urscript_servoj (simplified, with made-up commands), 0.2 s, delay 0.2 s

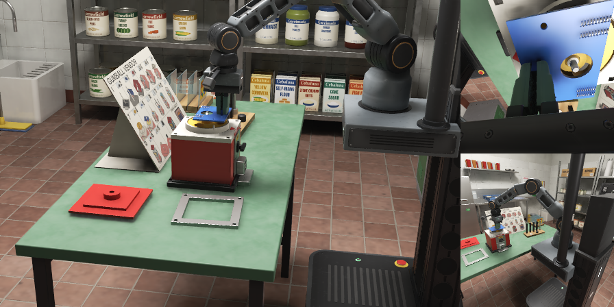R joints -33 40 81 0 59 125, 508 295 204, 0 0 -100, 100 -2 0, 5. Torso joints 491. Base. Camera 254 1904 718, 13 -92 -37, -99 -15 2
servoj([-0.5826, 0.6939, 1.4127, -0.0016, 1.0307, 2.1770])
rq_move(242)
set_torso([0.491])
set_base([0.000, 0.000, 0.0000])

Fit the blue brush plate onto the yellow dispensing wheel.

servoj([-0.5823, 0.7005, 1.4214, -0.0019, 1.0157, 2.1759])
rq_move(255)
set_base([0.000, 0.000, 0.0001])
